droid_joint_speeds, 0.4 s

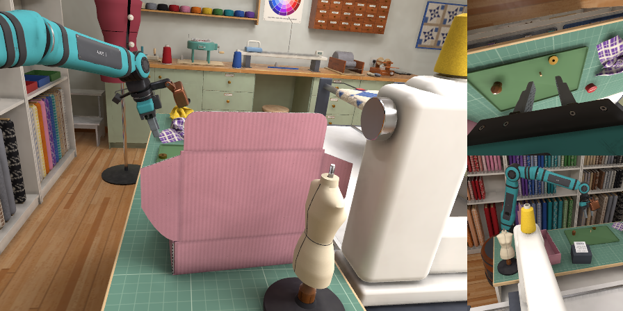R joints -67 7 96 -13 59 68, 384 658 127, 29 20 -94, -10 98 18, 41. Camera 472 -449 487, 15 92 -37, 99 -13 8

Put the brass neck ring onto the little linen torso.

[-0.14, 0.26, -0.12, -0.37, 0.16, 0.28, 0.63]
